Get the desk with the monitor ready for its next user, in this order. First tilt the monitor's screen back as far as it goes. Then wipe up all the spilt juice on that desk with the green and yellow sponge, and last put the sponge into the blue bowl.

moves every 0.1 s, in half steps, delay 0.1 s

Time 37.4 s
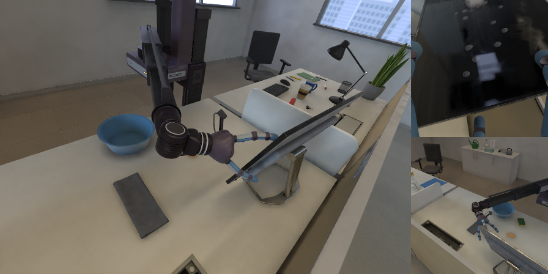C539 R547589351596520520526471408142t500418647i563548647m429541646e481577363

Ri507494499
Ri507494499
hold
hold
hold
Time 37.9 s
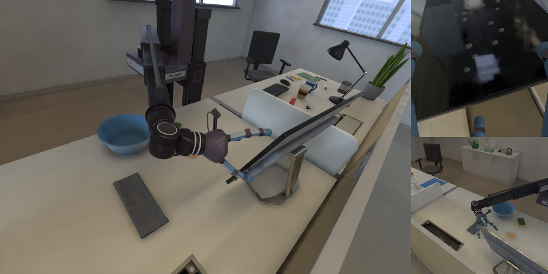C539 R544588351596519520525471408142t500418647i571541646m429541646e479577363

R498496501
R498490501e498490501
R500480500e500480500
R500468500e500468500
R500456500e500456500
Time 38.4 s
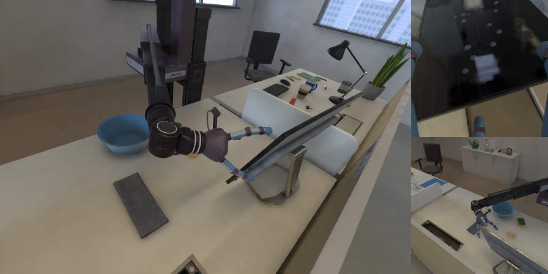C539 R544586351596519520525471408142t500418647i571541646m429541646e479575363

R500446500e500448500
R500436500e500442500
R500428500e498440501
R500426500e498438501
R498426501e498438501
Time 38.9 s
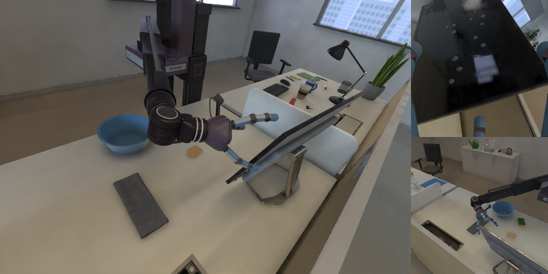C539 R545574351596518520525471407142t500418647i571541646m429541646e479563362

R498428501e498438501
R498430501e498438501
R500432500e500438500
R500434500e500438500
R500434500e500438500
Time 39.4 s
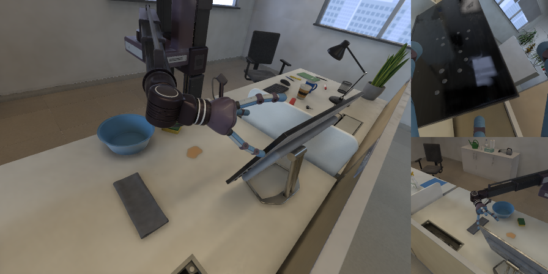C539 R544561351596517520525471407142t500418647i571541646m429541646e479551363

R500434500e501438502
R500432500e501438502
R500432500e500438500
R500432500e501438502
R501432502e501438502
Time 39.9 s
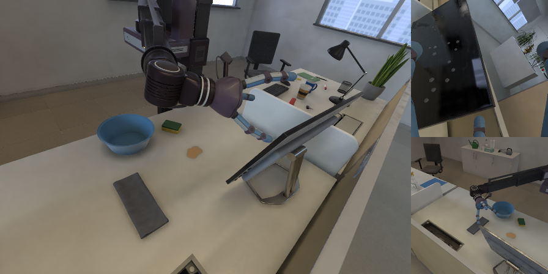C539 R544549351596517520525471407142t500418647i571541646m429541646e479538362

R500432500e501438502
R500430500e498438501
R498432501e498438501
R498430501e498438501
R498434501e498438501
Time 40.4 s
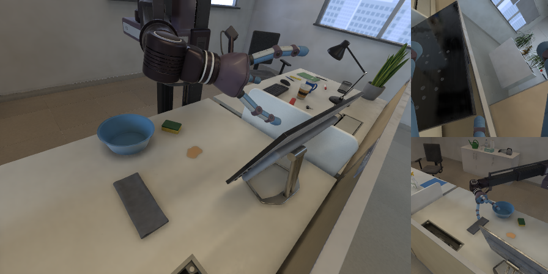C539 R544536351596517520525471407142t500418647i571541646m429541646e479526363

R500430500e500438500
R500434500e500438500
R500430500e500438500
R500432500e500438500
R500432500e500438500
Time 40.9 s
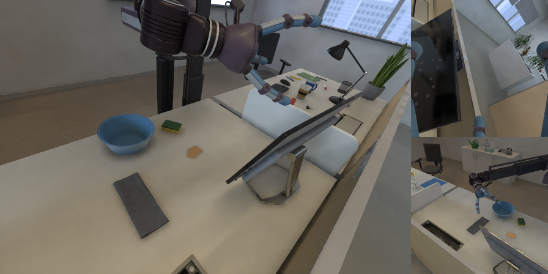C539 R544524351596517520525471407142t500418647i571541646m429541646e479513363

R500438500e500438500
R500446500e501438502
R500456500e501450502
R500468500e501464502
hold
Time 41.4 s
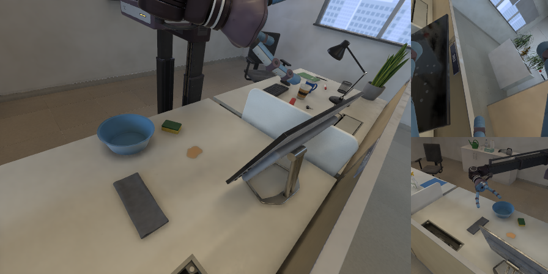C539 R544514351596519520525471408142t500418647i571541646m429541646e479502363

hold
hold
R498498501
hold
hold
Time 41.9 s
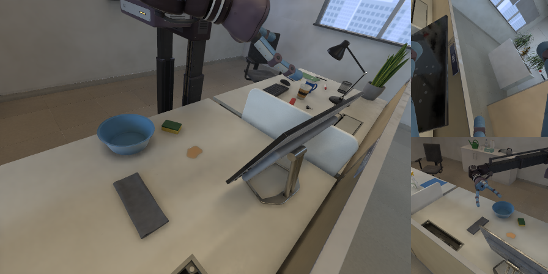C539 R544513351596519520525471408142t500418647i571541646m429541646e479501363

R513510505494502505500
R529522510486506509500
R551538518479510517500
R567548523473514522500
R579556526467516525500
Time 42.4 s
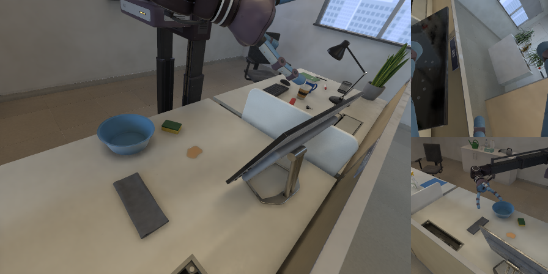C539 R551518353595527514524465409142t500418647i571541646m429541646e485501368

R584558526465516528500
R586556527463516529500
R586552527463516529500
R587548529463518529500
R588544531463518529500
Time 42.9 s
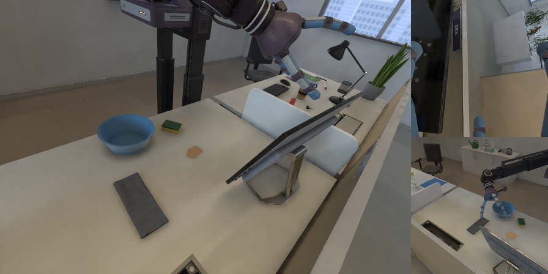C539 R567529357589545496522448418142t500418647i571541646m429541646e503501383

R588540531463518529500
R587534529463516529500
R587528529462516527500
R587524529462516527500
R588520531462516527500
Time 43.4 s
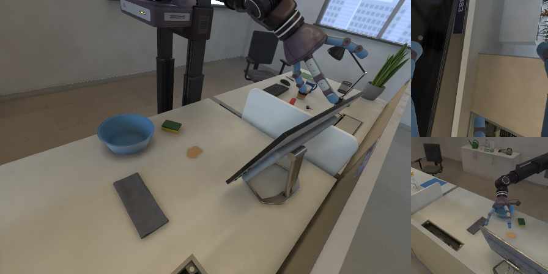C539 R584536362578557473525433430142t500418647i571541646m429541646e524501400

R590516530462516527500
R590508530462516527500
R589502528462516527500
R587496529462516527500
R582492527466516525500
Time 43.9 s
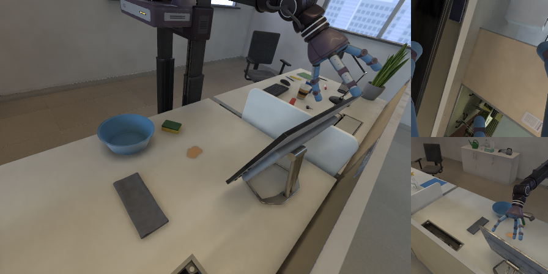C539 R601538367563560450532422446142t500418647i571541646m429541646e547501417

R569492522470514521500
R553490517477510516500
R532492511485506510500
hold
R505498502
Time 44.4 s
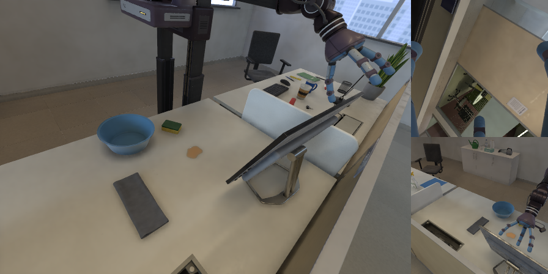C539 R611537370553558438537418456142t500418647i571541646m429541646e561502426

hold
hold
R506508495504500505500
R510516488508500507500
R513522485512500510500
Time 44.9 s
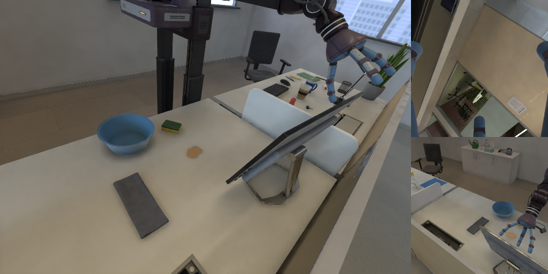C539 R612538369552559438538419455142t500418647i571541646m429541646e562502425

R512522483512500510500
R509520487511500508500
R506518490511500508500
R505516493510500506500
R507516492508500507500
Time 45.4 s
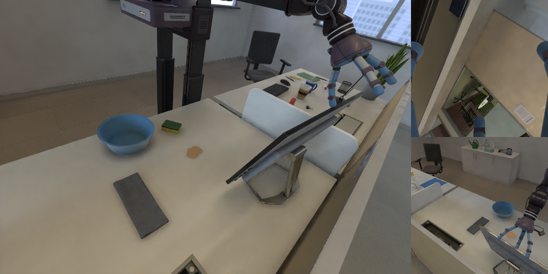C539 R613542368548567443543425449142t500421648i571541646m429541646e566502420

R510514488507500505500t500496499
R515510484t500492498
R517506481t500488496
R518502478t500484495
R517500481496500495500t500480493
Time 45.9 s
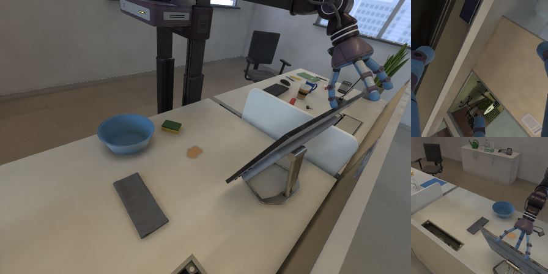C539 R613545368544572447547431445138t500432650i571541646m429541646e569501417

R517498481t500476492
Rt500474491
Rt500472490
R509512491501500502500t500471489i498499500m502499500
R509512491500500500500t500469488
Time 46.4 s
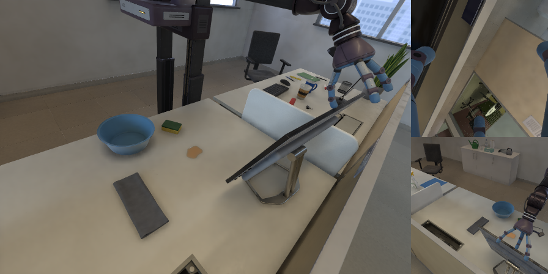C539 R613546367543575449548434443142t500417646i571541646m430540646e571501416

R507502492t500490496
Rt500511505
Rt500516507
R498496501t500510505i502501500m498501500
R495500504t500504502
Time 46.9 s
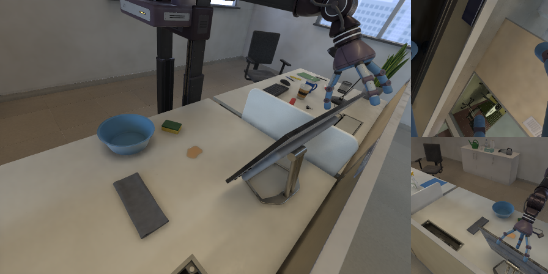C539 R614547366543574448548433444142t500417646i569540646m431540646e570501416

R486492518496500497500m498501500
R479490526t500502501
R477494527496500497500t500501500i499500500
R473496526498500496500t500501500m501500500
R463496529500502496500t500503500i498499500m502499500
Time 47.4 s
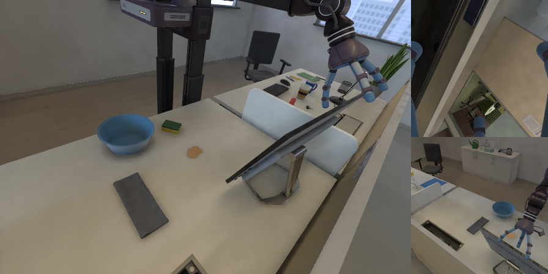C539 R611546370544572447547431445142t500419646i570541646m429541646e566501421

R441498539505502496500t500504501i495497502m506497502
R421500552508504494500t500502500i498499500m502499500
R399502567510504493500t500503501i495497502m505497502
R385502575511504490500t500510502i487493503m513493503
R377502582511504490500t500503499i498499499m502499499
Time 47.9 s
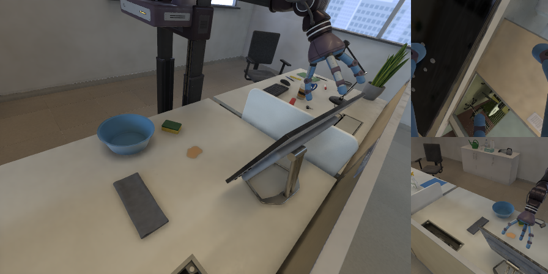C539 R596546381546573449542432441132t500425648i563537648m436537648e550501430

R375504582511506490500t500504501i495497501m506497501
R374504583512506492500t500496498i505503497m495503497
R374502583514506491500t500502499i500500498m500500498
R374502583514506491500t500503499m500500498
R376504584514506491500t500506501i496497501m504497501
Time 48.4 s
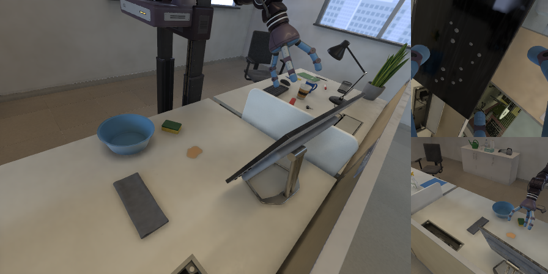C539 R571546397549573453536434434125t500428647i561536647m439536647e525501445

R375506582513506494500t500514501i484490502m516490502
R376510584515504495500t500504500i496498500m503498500
R376512584517506498500m500500499
R376516584519506502500t500498499i500500499m500500499
R376518584520506504500t500508501i487492500m513492500
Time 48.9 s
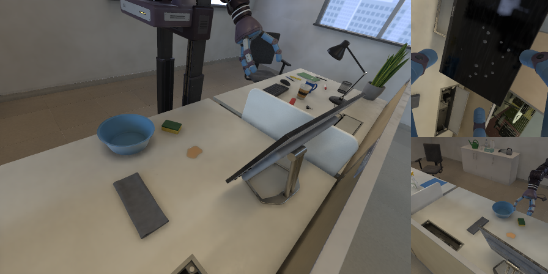C539 R547548413550576459531440426112t500435647i555532647m445532647e502501459

R377522582521506507500t500502499i499499499m501499499
R378524583522508509500t500505500i497498500m503499500
R379526581524508513500t500499499i505503499m495503499
R380528583525508515500
R380530583527508518500t500501500i502501500m498501500
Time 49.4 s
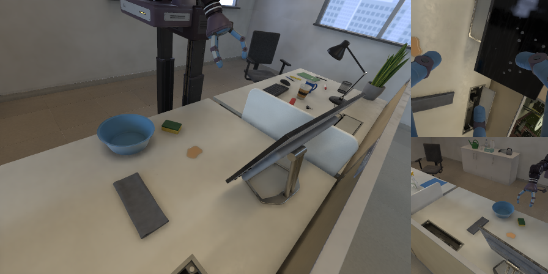C539 R523553430543584468530453417102t500440647i551529647m449529647e483501471

R382532582527508520500t500501500
R382532582527510525500t500503500i499500500m501500500
R383530583527510525500i499499500m502499500
R383526583528510526500t500502500i498499500
R384522581528508526500t500502500i497498500m503498500
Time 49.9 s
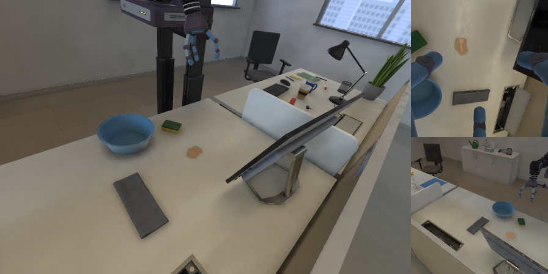C539 R499559446529594482530474408100t500442647i551529647m450529647e470501479

R388518576528508526500t500507500i490494500m509495500
R405514566524508522500t500499500i499499500m501499500
R425508552518506518500t500506500i492495500m508495500
R454504533511504513500t500498500i504502500m497502500
hold
